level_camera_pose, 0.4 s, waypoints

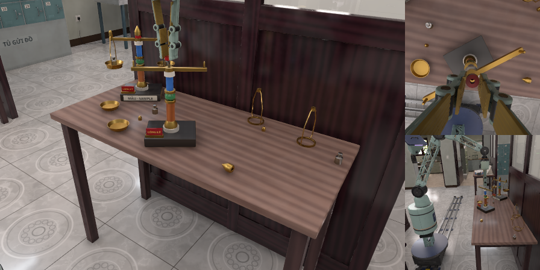R -103 285 1022, 3 100 -3, 83 -4 -56, 24. Base. Camera 1365, 1 50 86, 100 -2 0
R474571505503600497583496444024 B500500500

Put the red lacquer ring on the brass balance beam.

R474573506503600497583496445021
